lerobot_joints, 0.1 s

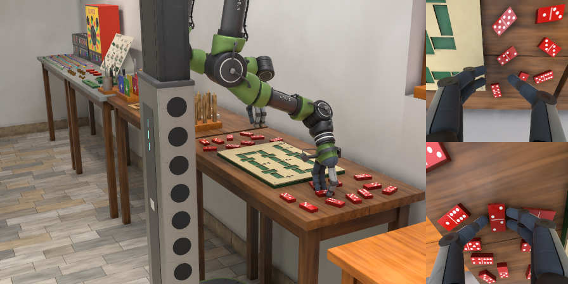R joints 2 -18 85 -42 -74 -73, 298 -301 818, 1 0 -100, 7 100 0, 31, tips 0 -25 145, 12 24 146, -12 24 146. L joints -7 -19 101 -39 -89 -78, 323 261 901, 0 0 -100, -3 100 0, 36, tips 0 27 145, 12 -26 147, -12 -26 147. Torso joints 834. Base. Camera -585 -1649 1452, 34 90 -29, 93 -36 -2
{"right_j1.pos": 2.2, "right_j2.pos": -18.0, "right_j3.pos": 85.2, "right_j4.pos": -42.2, "right_j5.pos": -73.7, "right_j6.pos": -73.3, "right_grip.pos": 25, "right_thumb_x.pos": 0.0, "right_thumb_y.pos": -24.6, "right_thumb_z.pos": 145.2, "right_index_x.pos": 11.5, "right_index_y.pos": 23.9, "right_index_z.pos": 146.2, "right_middle_x.pos": -11.5, "right_middle_y.pos": 23.9, "right_middle_z.pos": 146.2, "left_j1.pos": -7.1, "left_j2.pos": -19.2, "left_j3.pos": 101.2, "left_j4.pos": -39.5, "left_j5.pos": -89.3, "left_j6.pos": -78.2, "left_grip.pos": 29, "left_thumb_x.pos": 0.0, "left_thumb_y.pos": 27.1, "left_thumb_z.pos": 145.3, "left_index_x.pos": 11.5, "left_index_y.pos": -26.2, "left_index_z.pos": 146.9, "left_middle_x.pos": -11.5, "left_middle_y.pos": -26.2, "left_middle_z.pos": 146.9, "t1.pos": 834.1, "forward.pos": 0.0, "left.pos": 0.0, "turn_left.pos": 0.0}

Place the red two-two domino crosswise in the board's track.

{"right_j1.pos": 2.2, "right_j2.pos": -17.9, "right_j3.pos": 85.3, "right_j4.pos": -42.1, "right_j5.pos": -74.0, "right_j6.pos": -73.1, "right_grip.pos": 20, "right_thumb_x.pos": 0.0, "right_thumb_y.pos": -20.6, "right_thumb_z.pos": 145.2, "right_index_x.pos": 11.5, "right_index_y.pos": 19.9, "right_index_z.pos": 146.2, "right_middle_x.pos": -11.5, "right_middle_y.pos": 19.9, "right_middle_z.pos": 146.2, "left_j1.pos": -3.9, "left_j2.pos": -19.2, "left_j3.pos": 100.9, "left_j4.pos": -38.6, "left_j5.pos": -92.8, "left_j6.pos": -73.7, "left_grip.pos": 29, "left_thumb_x.pos": 0.0, "left_thumb_y.pos": 27.6, "left_thumb_z.pos": 145.9, "left_index_x.pos": 11.5, "left_index_y.pos": -26.0, "left_index_z.pos": 146.9, "left_middle_x.pos": -11.5, "left_middle_y.pos": -26.0, "left_middle_z.pos": 146.9, "t1.pos": 834.1, "forward.pos": -0.1, "left.pos": 0.0, "turn_left.pos": 0.0}
